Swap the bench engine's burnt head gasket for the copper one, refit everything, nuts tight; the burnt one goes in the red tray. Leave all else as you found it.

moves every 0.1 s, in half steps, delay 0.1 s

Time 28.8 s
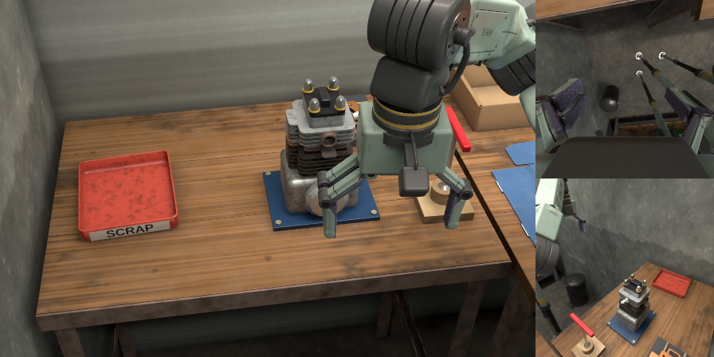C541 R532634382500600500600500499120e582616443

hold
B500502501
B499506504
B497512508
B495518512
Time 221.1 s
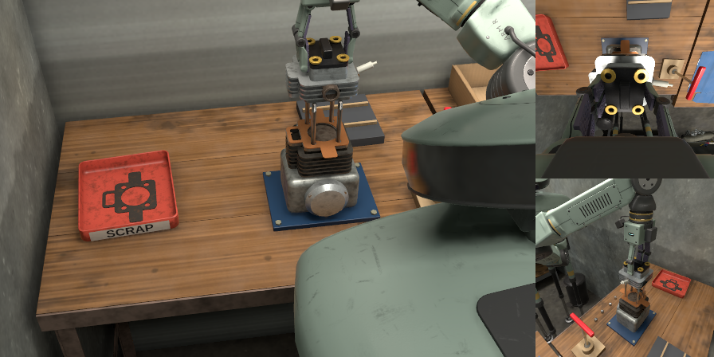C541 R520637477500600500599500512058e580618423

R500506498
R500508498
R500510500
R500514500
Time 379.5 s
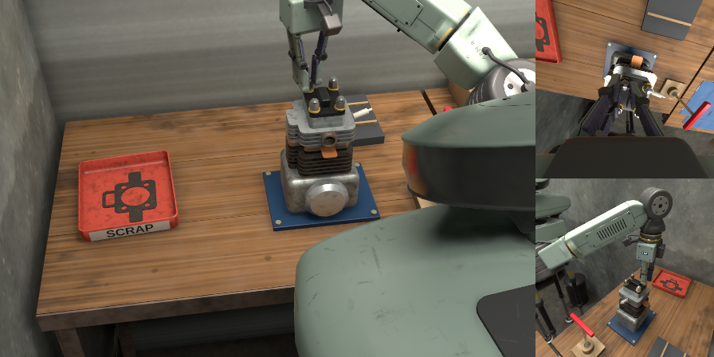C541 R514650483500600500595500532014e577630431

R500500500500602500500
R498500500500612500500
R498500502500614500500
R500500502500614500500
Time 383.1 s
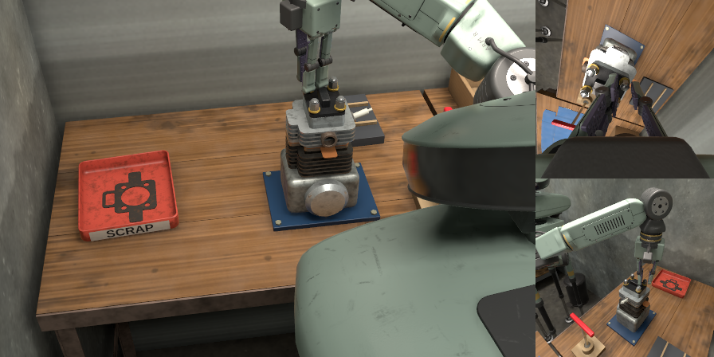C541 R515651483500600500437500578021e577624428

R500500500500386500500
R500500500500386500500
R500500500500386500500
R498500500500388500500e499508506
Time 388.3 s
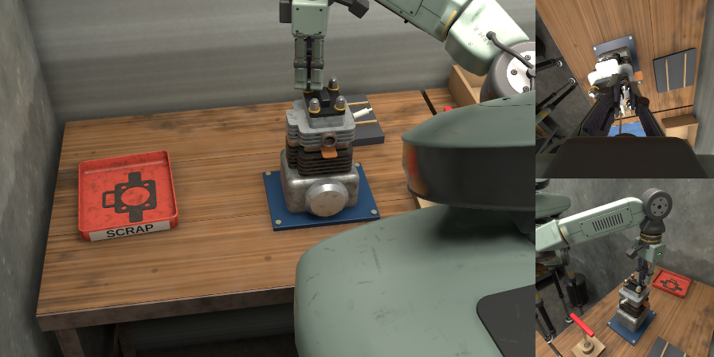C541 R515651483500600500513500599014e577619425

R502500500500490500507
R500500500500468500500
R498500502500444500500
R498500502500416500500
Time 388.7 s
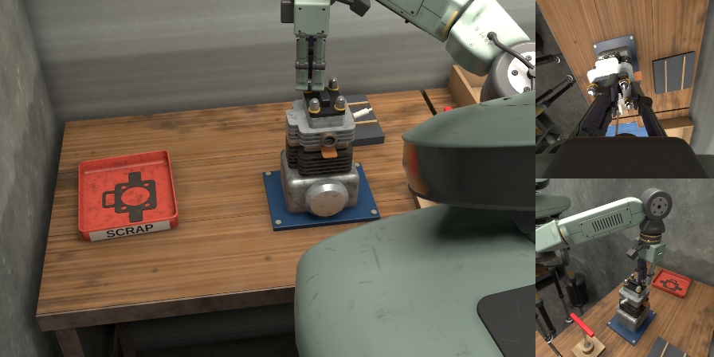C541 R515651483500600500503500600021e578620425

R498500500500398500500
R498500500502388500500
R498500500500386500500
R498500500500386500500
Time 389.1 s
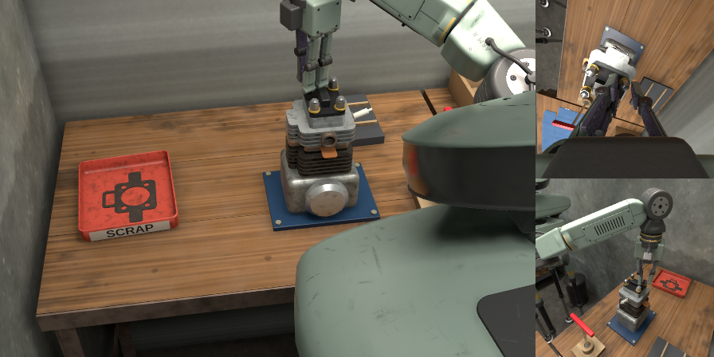C541 R515651483500600500438500578021e578624428

R498500500500388500500
R500500500500388500500
R500498500500388500500
R500500500500386500500e499508504
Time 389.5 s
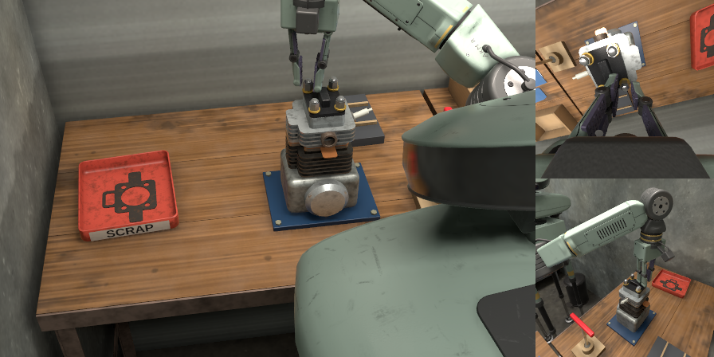C541 R514651483500600500400500507021e577629431

R500500500500384500500e500500500
R500500500500386500500e503498497
R500500500500388500500
R500500500500388500500e500500500
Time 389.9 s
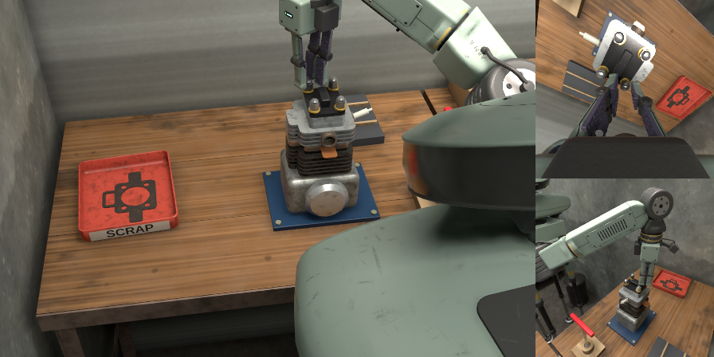C541 R514651483500600500428499430021e577630432

R500500500500388500500e503496497
R500500500502386500500e503496497
R500500500500386500500e500502500
R500500500500386500500e500500500
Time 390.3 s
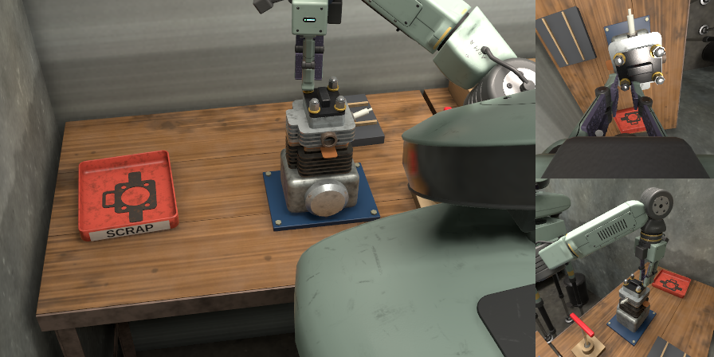C541 R514651483500600500502500400021e577630432

R500500500500386500500e500500500
R500500498500384500500e500500500
R500500498500384500500e500500500
R500500498500386500500e500500500
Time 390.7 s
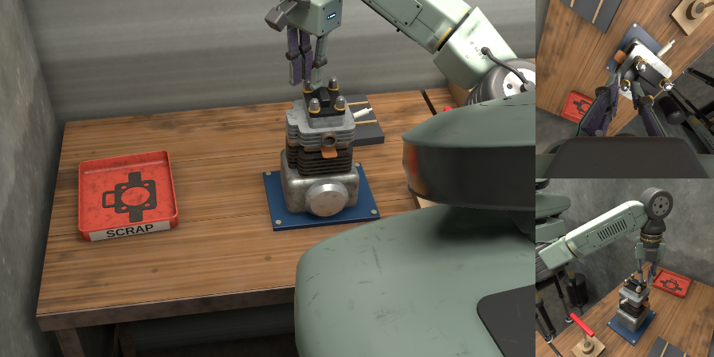C541 R514651483500600500576500435021e577630432

R500500498500390500500e502500498
R500500500500394500500e500500500
R502502500500404500487
R500502500500438500500e502502500
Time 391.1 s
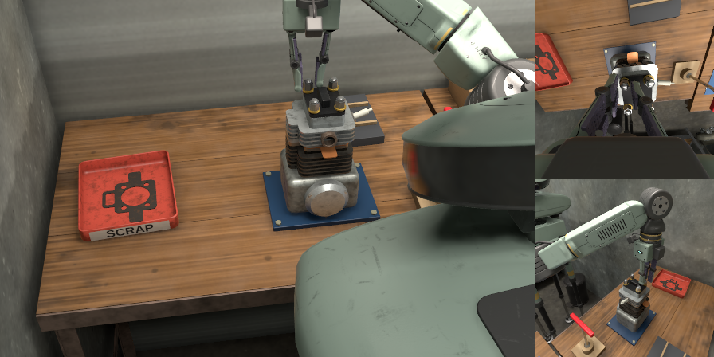C541 R514650483500600500599500510021e577630432

hold
R500498500502512498500
R500498498500540500500
R500498500500572500500
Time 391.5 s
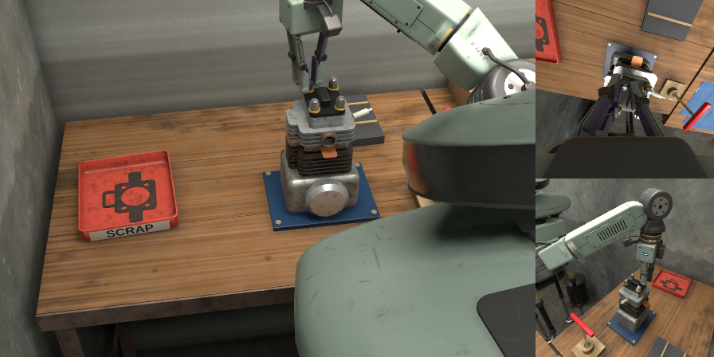C541 R514651483500600500594500533014e577630432

R500500500500598500500
R498500500500612500500
R498500500500616500500
R498500500500614500500
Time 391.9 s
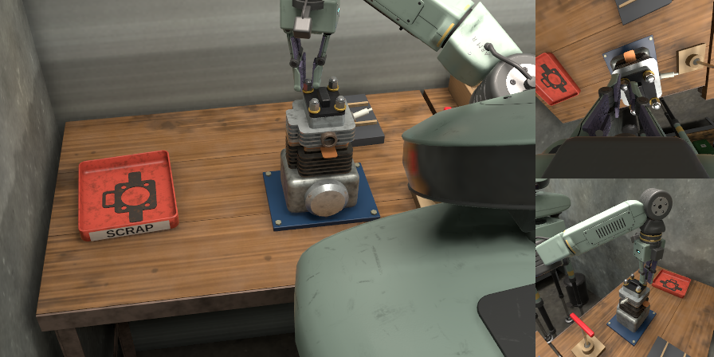C541 R514651483500600500595500470014e578627430

R500500502500614500500e496468481
R500500502500612500500e497482487
R500500502500612500500e499494496
R500500502500616500500e500502502
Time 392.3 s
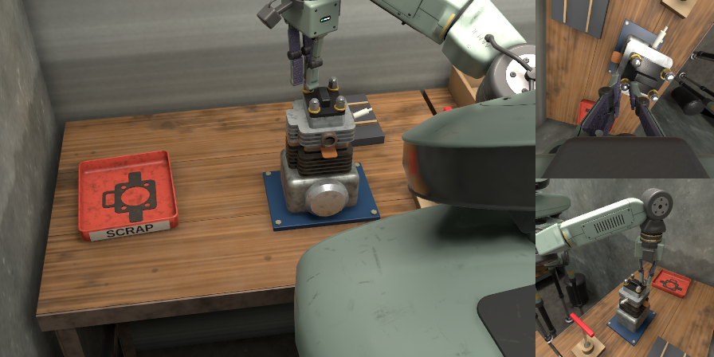C541 R514651483500600500542500409013e577622426

R500500502500614500500e500500502
R500500502500612500500e498496498
R500500502502614500500e500500500
R502500502500612500500e500500500
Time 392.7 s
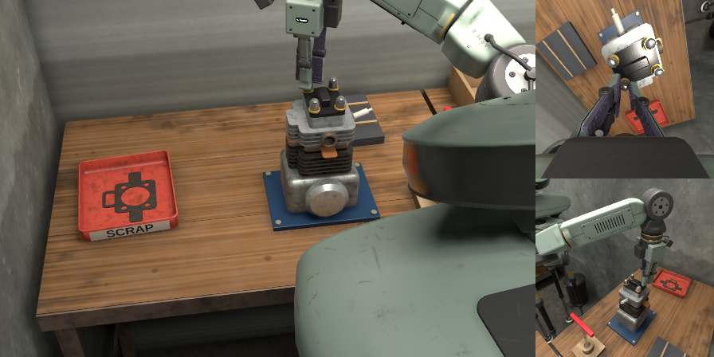C541 R514651483500600499460499408013e577621426

R502500502500614500500e502504502
R502500502500612500500
R502500502500616500500e500500500
R502500502500614500500e500500498
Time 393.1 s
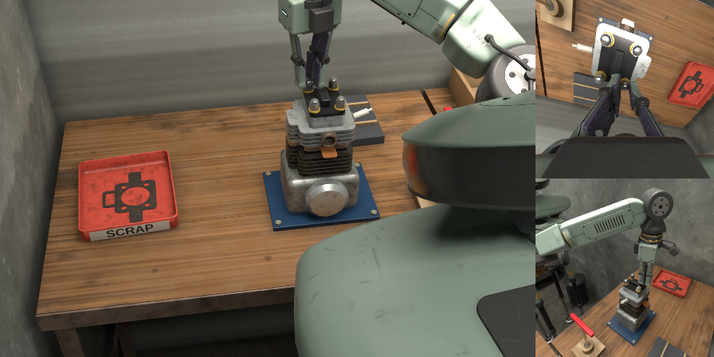C541 R514651483500600500405500468014e577621426

R502500502500614500500e502506502
R504500501500616500500e502498498
R504500501500608498500e504504501
R502500500500588498500
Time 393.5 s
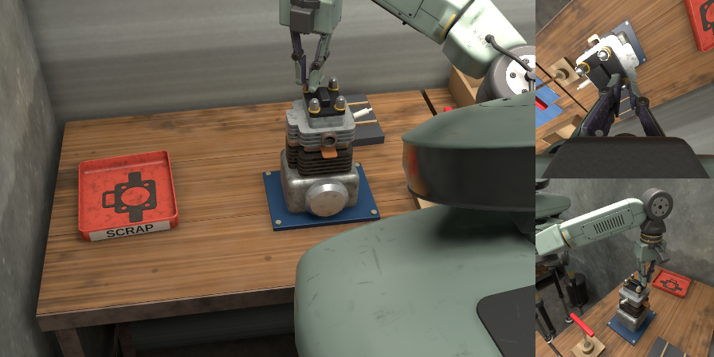C541 R514651483499600500413500549013e578621426

R502500500500564500500e500498498
R502500500500548500500
R502500500500538500500
R502500500500532500500
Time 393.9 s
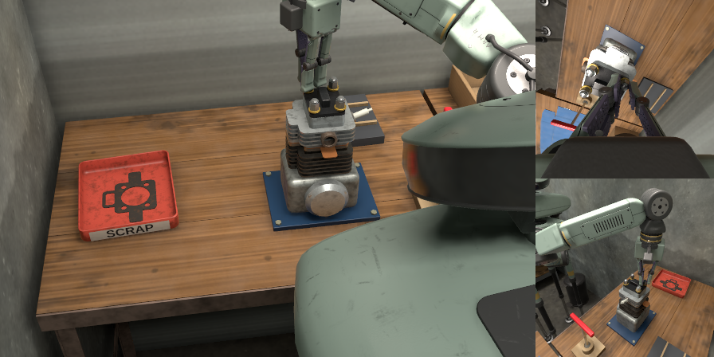C541 R515651483500600500449500586014e577621426

R502500500500528500500e504504501
R502500500500518500500
hold
hold
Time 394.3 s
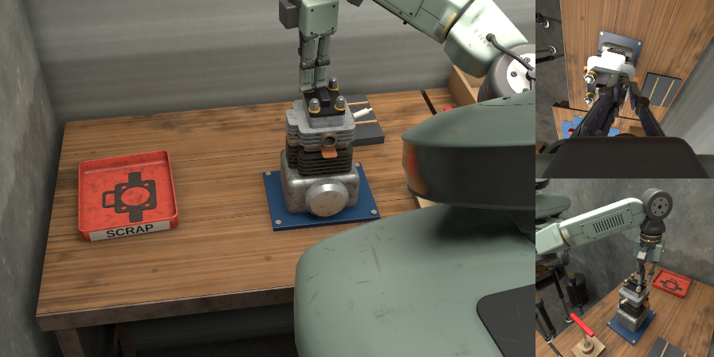C541 R515651483500600500466500594014e578621426

R502500500500498500510
R500500500500492500507
R500500500500470500500
R500500500502446500500
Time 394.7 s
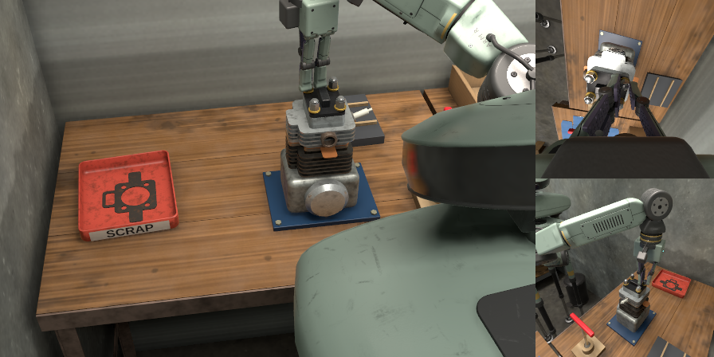C541 R515651483500600500464500593014e578621426

R498500500500418500500
R498500500500398500500
R496500499500388500500
R498500500500386500500
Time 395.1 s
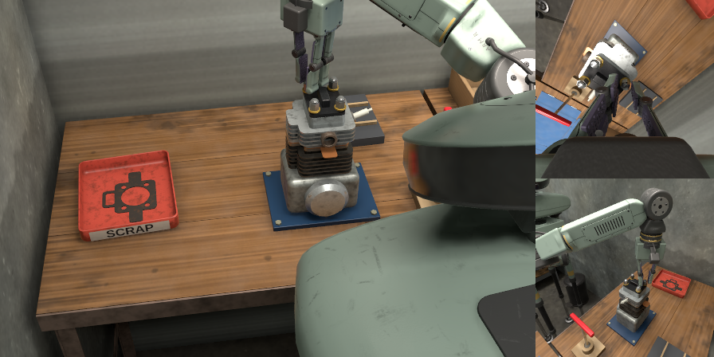C541 R515651483500600500420500561021e578625428

R500498500500388500500
R500500500500388500500
R500500500500386500500
R498500500500388500500e500506502
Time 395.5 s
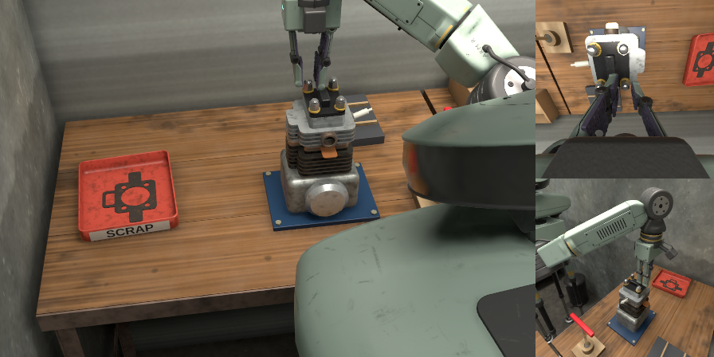C541 R515651483500600500402500481021e577629431

R498500500500386500500e498498500
R498500502500386500500e498498500
R498500502500384500500e498500502
R498500500500388500500e500500500
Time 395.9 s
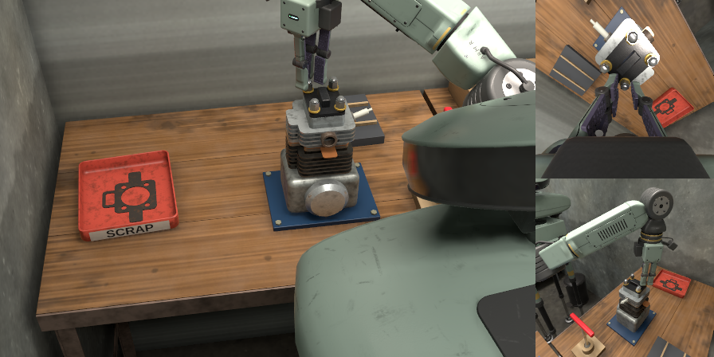C541 R514651483500600500448500414021e577630432

R497500497500396500500e500500498
R497502497500406500500
R498506498500440500500
R500510500500472500500
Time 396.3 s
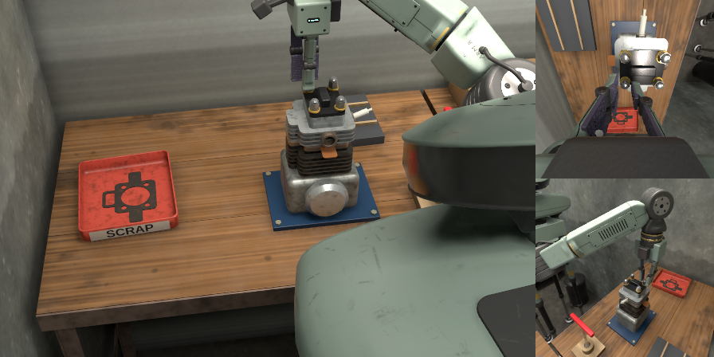C541 R513651483500600500521500402021e576630432

R500508500
hold
R500500500500500500500
R500500500500500500490
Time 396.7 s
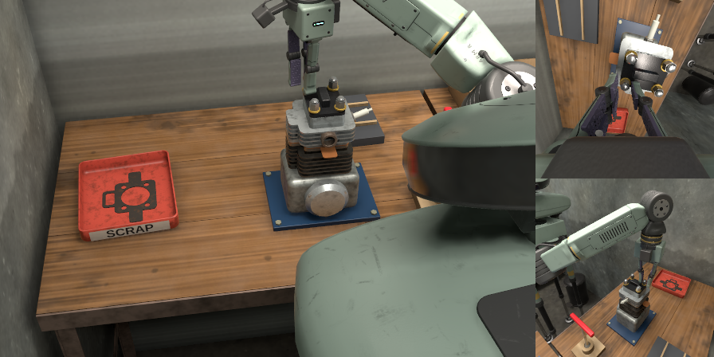C541 R513652483500600500533500406021e577632433

hold
R500500500
hold
hold
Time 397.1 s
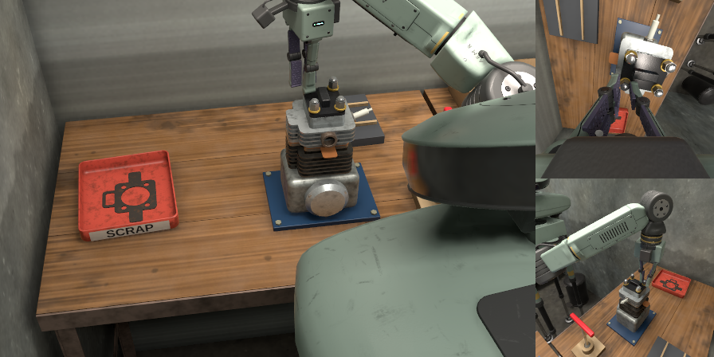C541 R513652483500600500534500406015e577632433

R500500500500506500500
R500500500500510500500
R500500502500514500500
R500500502500514500500
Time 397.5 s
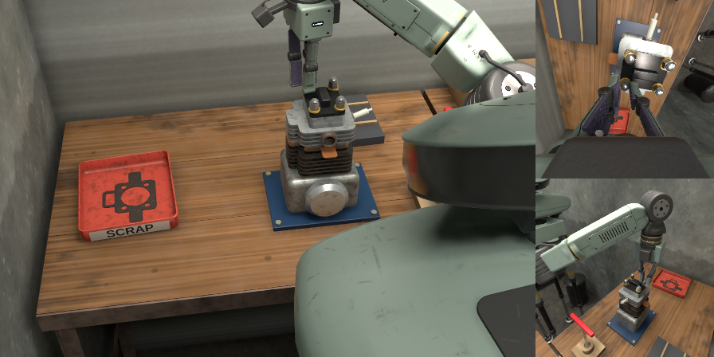C541 R513652483500600500529500404014e577632433

R500500502502514500500
R500500500502514500500
R500500502500514500500
R500500502500514500500
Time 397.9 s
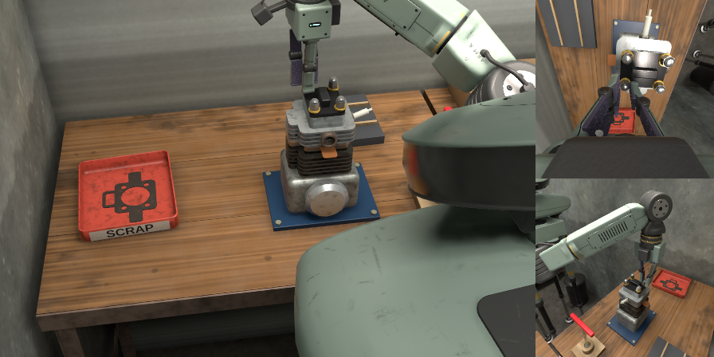C541 R513652483500600500519500402015e577631432

R500500502500514500500
R500500502500514500500
R500500502500514500500
R500500502500512500500
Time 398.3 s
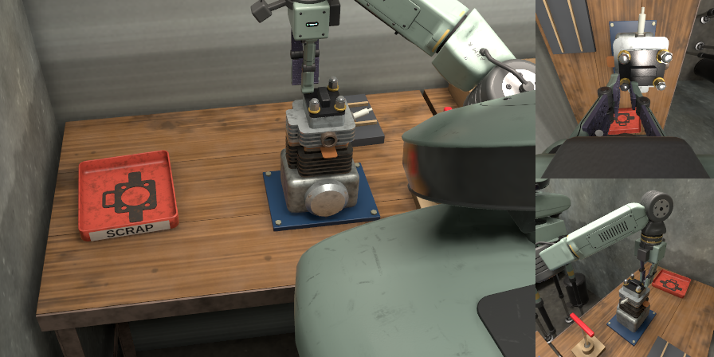C541 R513652483500600500509500400015e577631432

R500500502500508500500
hold
hold
R500500500502500500510
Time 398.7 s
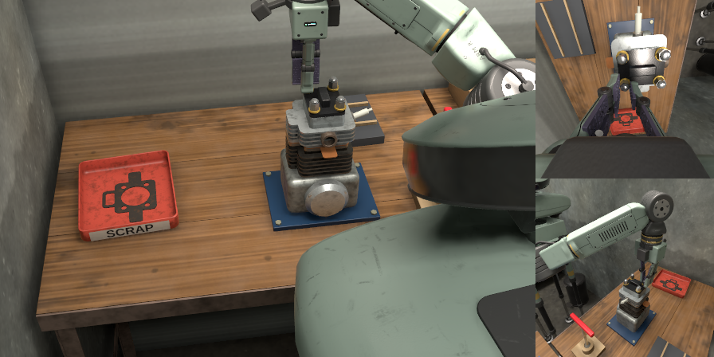C541 R514652483500600499505499400016e577630432

R500500500502500500506
hold
hold
R498500500500494500500
